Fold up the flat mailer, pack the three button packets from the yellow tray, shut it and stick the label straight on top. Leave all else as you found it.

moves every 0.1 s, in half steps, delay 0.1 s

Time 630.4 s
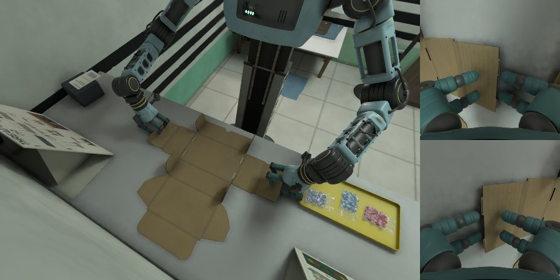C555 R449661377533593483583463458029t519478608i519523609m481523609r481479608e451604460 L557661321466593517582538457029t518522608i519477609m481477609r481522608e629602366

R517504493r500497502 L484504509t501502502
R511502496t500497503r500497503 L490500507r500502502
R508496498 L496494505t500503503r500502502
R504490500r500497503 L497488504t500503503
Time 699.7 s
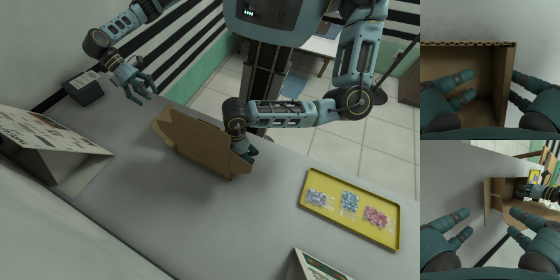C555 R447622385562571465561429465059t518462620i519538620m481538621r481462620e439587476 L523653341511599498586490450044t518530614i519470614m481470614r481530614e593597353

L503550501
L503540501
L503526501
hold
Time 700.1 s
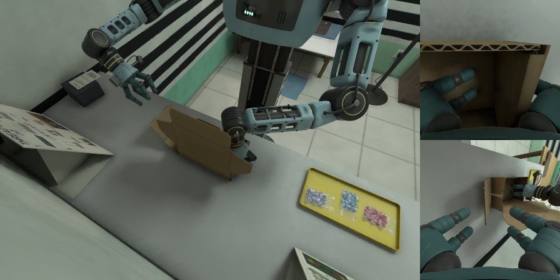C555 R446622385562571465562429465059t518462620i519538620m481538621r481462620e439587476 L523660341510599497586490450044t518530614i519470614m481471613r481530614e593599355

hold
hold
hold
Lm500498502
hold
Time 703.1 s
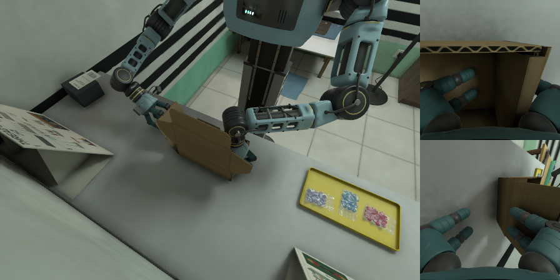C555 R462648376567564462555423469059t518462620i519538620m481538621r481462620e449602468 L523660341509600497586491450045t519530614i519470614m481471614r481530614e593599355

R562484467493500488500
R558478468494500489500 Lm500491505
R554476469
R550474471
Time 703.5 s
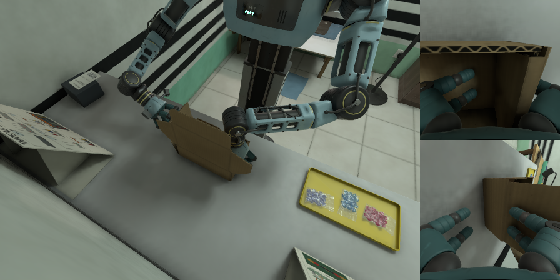C555 R470646371570559460551419471059t518462620i519538620m481538620r481462620e451604466 L523660341509600497586491450045t519530614i519470614m481471614r481530614e593599355

R548476471501500502500
R546480472503500505500m500501499
R545482473505500513500 Lm500490505
R544488476511500519500i500501500m500502500
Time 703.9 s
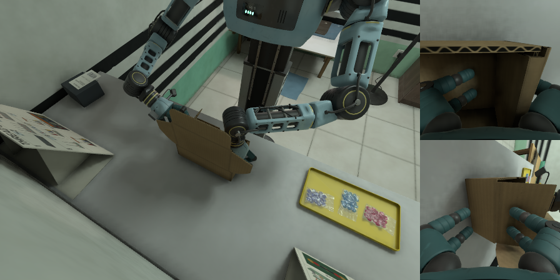C555 R477642367571559460551419471059t518462620i519537620m481537620r481462620e452605464 L523660341509600497586491450045t519530614i519470614m481471614r481530614e593599355

R542492477514500526500
R537498480515500528500
R527500483513500525500i500503501
Lm500489505r500501501
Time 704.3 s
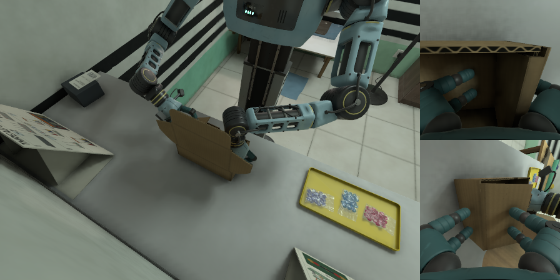C555 R483640364563569464560427466059t518462620i519537620m481538620r481462620e452604459 L523660341509600497586491450045t519530614i519470614m481471614r481530614e593599355

R506500494505502509500 Lt500500499
hold
R502502499 L504516503i500498500
Lt500501500
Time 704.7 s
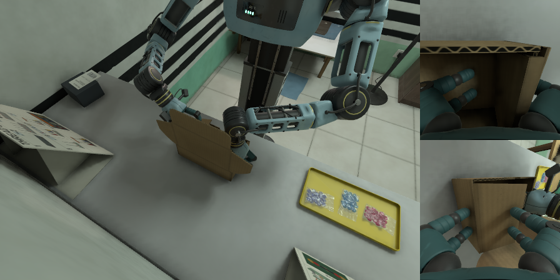C555 R485641363558574466564433463061t518462620i519539620m481538620r481462620e452604457 L523660341509600497586491450044t519529613i519470614m481471614r481531615e593599355

Lm500488504r500499499
R504504500505500509500t500508494i500492494m500492494r500508494 Lt500501501
R507508501512500523500t500501500r500501500
R508514502519498535500i500491494m500492494 Lt500501501
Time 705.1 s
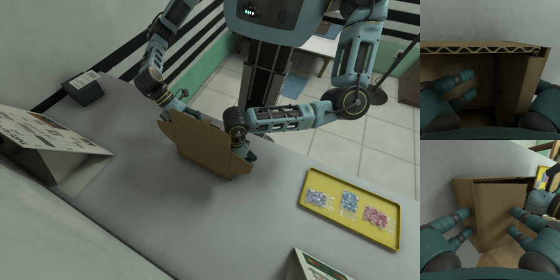C555 R485641363557575467565434462054t518466617i519536618m481535617r481465618e451604456 L523660341509600497586491450045t519530614i519469614m481470614r481530614e593599355

R509518500526500543500i500494495m500494495
R506524499528500546500i500495496 Lm500488505
R502524499528500548500m500497497
R498526501527500549500i500497498m500497498 Lm500488505
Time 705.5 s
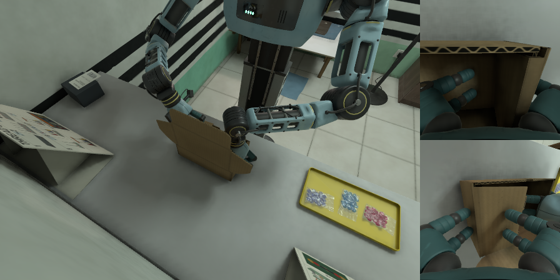C555 R486643363542588476576452456049t518463620i519528613m481528612r481463620e451603451 L523660341509600497586491450045t519531615i519469614m481470614r481530614e593599355

R496526502527500549500i500497498m500497498
R495528503528500546500i500497498m500497499 Li500499500
R495530503528500544500i500497499m500496499
R495532503528500535500i500501500m500500499 Lt500500499
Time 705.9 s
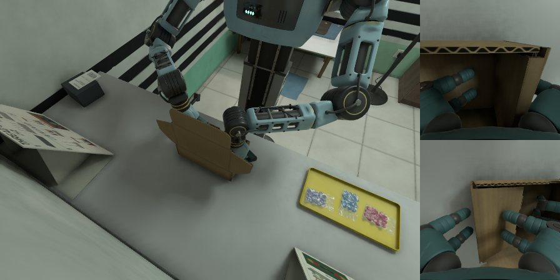C555 R485648364516598492586482451046t518463620i519525610m481524609r481463620e454601439 L523660341509600497586491450045t519531615i519470614m481470614r481530614e593599355

R493532504524498523500t500505499i500496498m500496498r500507499
R491532505517500511500 Lm500487505
R491532505514500504500t500504498r500507498
R491530505511500499500t500503498m500498500r500504498
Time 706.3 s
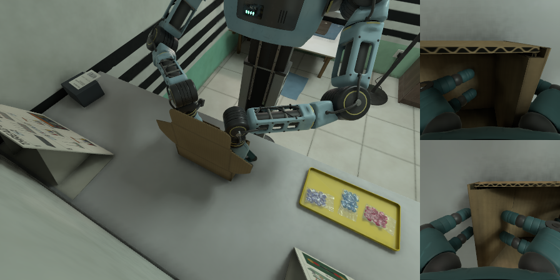C555 R484652364503600503587498451040t518466619i519522609m481522607r481467619e456601434 L523660341508600497586491450045t519530614i519470614m481470614r481530614e593599355

R491528505510500497500t500502498i500498499m500498500r500503497
R492524507507500496500t500502498m500498500r500503497
R492520507t500502498m500498500
R494514506t500502498i500499500m500498500r500502498
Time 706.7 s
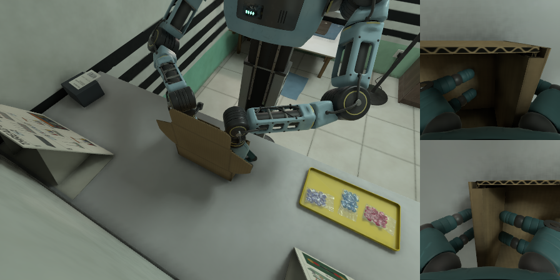C555 R483657365504600508587500450034t518470616i519520607m481520607r481472616e457601433 L523660341508600497586491450044t519530614i519470614m481470614r481530614e594599355

R493510504t500503498i500498500m500497500r500503498 Lt500501501
Rt500503498i500497499m500496500r500503498
R493506504i500496499m500495499r500504498 Li500500499
Rt500502499i500496498 Li500500499
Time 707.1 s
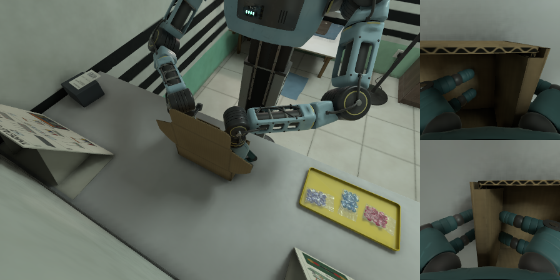C555 R483658365505600509587500451030t519473614i519519607m481519606r481475614e457601434 L523660341508600497586492450045t519531615i519470614m481470614r481530614e594599355

Rt500502499i500496498m500495498r500503498 Li500501500
Ri500496498m500494499r500503499 Li500500501
Rt500502499i500495498m500494498r500503499
Rt500502499m500494498r500503499 Lt500500499i500499500
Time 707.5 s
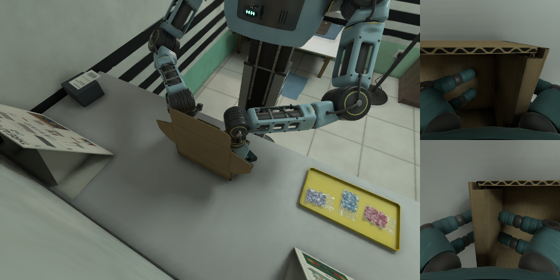C555 R483658365505600509587500451027t518475613i519518606m481518606r481478612e457601434 L523660341508600497586492450045t519531615i519470614m481470614r481530614e594599355

Rt500502499i500494497m500493497r500503498
Rt500502500r500503499
Rt500502500i500494497m500493497r500503499
Rm500493497r500504498
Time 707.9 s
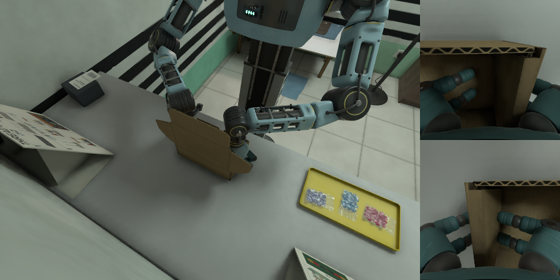C555 R482658366505600509587500451022t518478612i519516606m481517605r481480612e457601434 L523660341507600497586492450044t519530614i519470614m481469615r481530614e594599355

Rt500502499i500494496m500492497r500505498
Lm500489504
Rt500502499i500493496m500492496r500506497
R493504504t500502499m500491496r500507497
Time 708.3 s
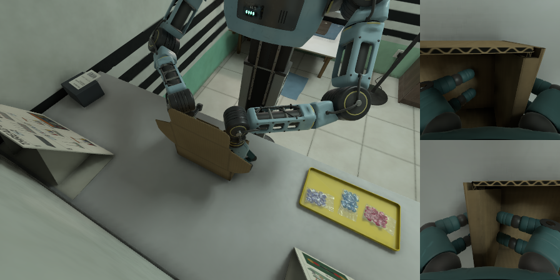C555 R482658366504600509587500451020t518479611i519515606m481516605r481480612e457601434 L523660341507600497586492450044t519530614i519470614m481469615r481530614e594599355

Rt500503499i500493495m500491495r500508496
Ri500492495m500490495r500509496 Lm500490504
Rt500503498i500492494m500490494r500509495
Rt500503498i500491494m500489494r500510495
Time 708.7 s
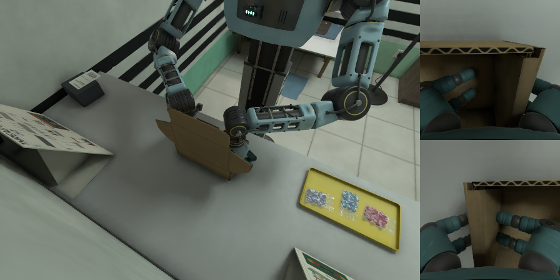C555 R482658366504600509587500451018t518480611i519514605m481515605r481481611e457601434 L523660341507600497586492450044t519530614i519470614m481469615r481530614e594599355

hold
Rt500503499r500510495
Rt500503499
Ri500494496r500509495 Lm500491503
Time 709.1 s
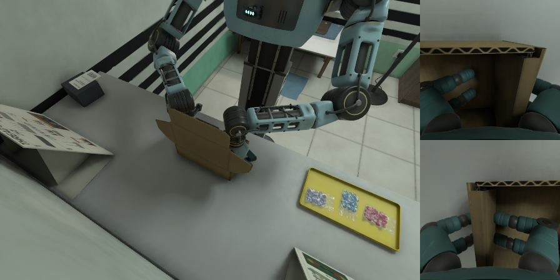C555 R482658366504599509587501450012t518482610i519511604m481511603r481484610e457601434 L523660341507600497586492450044t519530614i519470614m481469615r481530614e594599355

Rt500503499m500493496r500509495
Ri500494496r500510495
Rt500503498m500493496r500510494
Rt500512489i500487494m500486494r500517483
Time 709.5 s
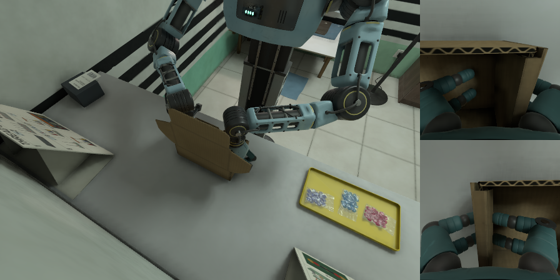C555 R481659366504599509587501450008t518484610i519509603m481509603r481486610e457601434 L523660342508600497586492450044t519530614i519470614m481470614r481530614e594599355

Ri500482492m500481492 Lt500501501
Rt500509492i500484493m500483493r500515485
Rm500484491
Rr500517484
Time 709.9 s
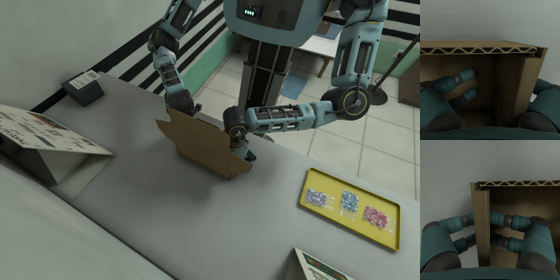C555 R482659366505599509587500450003t519485608i519504604m481504604r481485609e457601434 L523660342508600497586492450045t519531615i519470614m481470614r481530614e594599355

Rt500507495i500492495m500491494r500512491
Rt500502499i500499499m500499499r500503498
Rt500499500i500502500m500502500r500499500 Lt500499499
Rt500497499i500504500m500504500r500497499
Rt500493500i500511501m500511501r500493499
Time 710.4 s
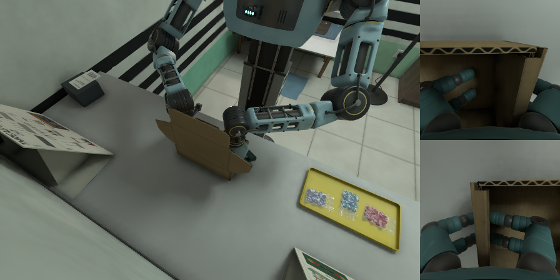C555 R482658366505599509587500450007t519483609i519506605m481506605r481483610e457601434 L523660342508600497586492450045t519530614i519470614m481470614r481530614e594599355

Rt500489502i500520503m500520503r500489500
Rt500493501i500520503m500520503r500493500
Rt500498501i500511503m500511503
hold
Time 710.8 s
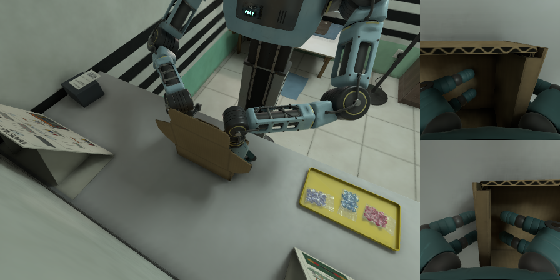C555 R481659366505599509587500450033t519475610i519524608m481524608r481475609e457601434 L523660342508600497586492450044t519530614i519470614m481470614r481530614e594599355

Ri500501501m500501501
R499492498496500502500
R495474498488500507500
R494452497479500507500 Lt500501501r500501501
R494428497478500498500
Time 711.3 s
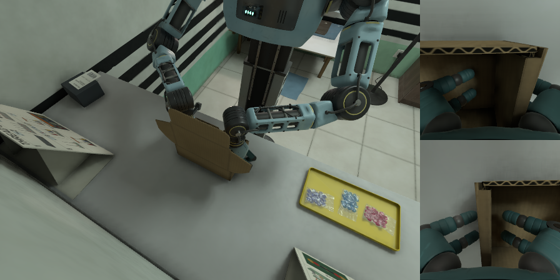C555 R481656366503600504587500450034t519475610i519525609m481525609r481475609e455601436 L523660342508600497586492450044t519530614i519470614m481470614r481530614e594599355

R498412496478500485500 Lm500491504
R504406495479500470500
R514412492477500462500
R530432484477500458500 Lr500499499
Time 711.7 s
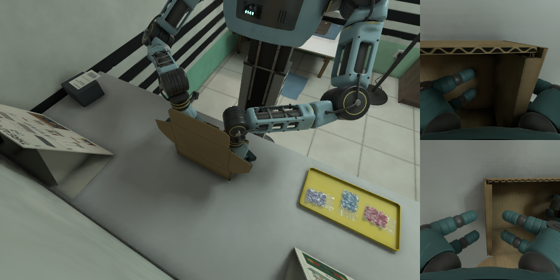C555 R481644365511599494586487451034t519475610i519525609m481525609r481475609e452599440 L523660342508600497586492450045t519531615i519470614m481470614r481531615e594599355

R541456475477500458500
R545484473481500465500 Lt500499499
R539504476486500474500
R526520486
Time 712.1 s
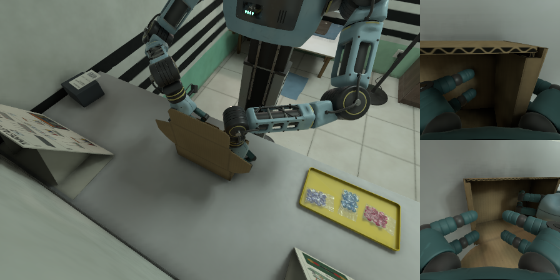C555 R488637361532593482581463454034t519475610i519525609m481525609r481475609e451601444 L523660342508600497586492450045t519530614i519470614m481470614r481530614e594599355

R516528491
R509534495
R507536496
R507536496
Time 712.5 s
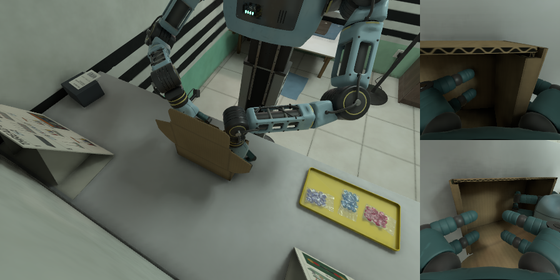C555 R489641360535591480579459455034t519475610i519525609m481525609r481475609e453602444 L523660342508600497586492450044t519530614i519470614m481470614r481530614e594599355

R505532497t500499500r500500501
R505530497r500498502
R504522498t500496502r500497503 Lt500501500
R502514499t500496503r500496504 Lt500501501
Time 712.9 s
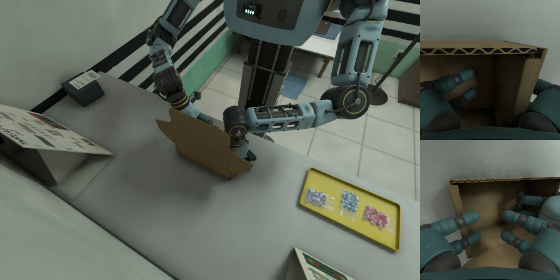C555 R490643360534592481580461454031t518478607i519525609m481525609r481477607e453602443 L523660342508600497586492450044t519530614i519470614m481469614r481530614e593599355

R502508499t500495503
Rt500495504r500495505
Rt500494504
R502508499r500495505
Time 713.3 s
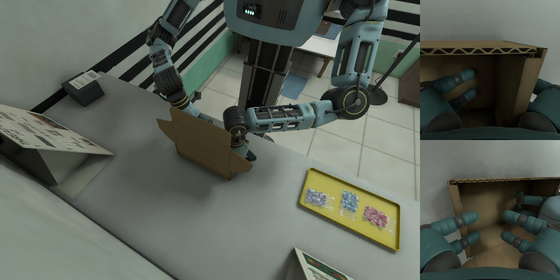C555 R490642360534592481580461454033t518476609i519525609m481525609r481476609e453602444 L523660342508600497586492450045t519531615i519470614m481469614r481530614e594599355

Rt500495503
Rt500495503 Lt500500499
Rr500495503
R500506500 L507512501t500499499
R498492501 L505500502
R496474502 L505486502
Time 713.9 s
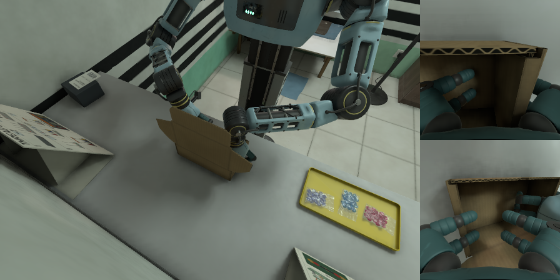C555 R490642360534592481580461454034t518475610i519525609m481525609r481475610e453602444 L523660342508600497586492450044t519530614i519470614m481469615r481530614e594599355

R489456506 L504468503
R481442515500500500500t500503498i500497499m500497499r500504498 L502448504m500494502
R464440526501500502500t500507496i500492497m500492497r500510495 L500424504m500500499
R448446535503500505500t500502498i500501501m500501501r500503498 L502410504m500504497
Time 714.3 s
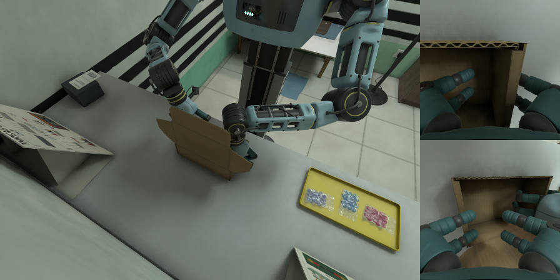C555 R488636360535592480580460454034t518474611i519524609m481524609r481474611e452601444 L523655341510599498586490450044t519530614i519470614m481464618r481530614e594598354

R433454541504500507500i500503501r500499499 L502404504m500505497
R428462544505500509500 L501406502e494462472
R432470539r500498500 L500418500e496454468
R447478533503498505500 L501436502m500501499e497454470
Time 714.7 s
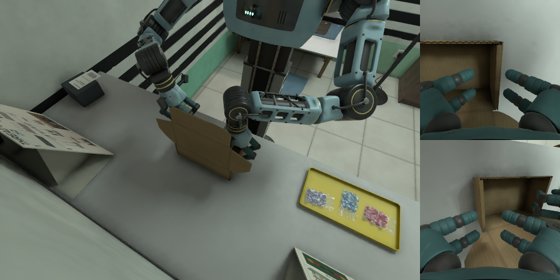C555 R478629366531593482581464454034t518475610i519525609m481525610r481475610e446597448 L523641342510599497586490450044t519530614i519470614m481469615r481530614e593595351

R468486520 L503460501e497468479
hold
R496496505501500502500 Lt500501501
hold
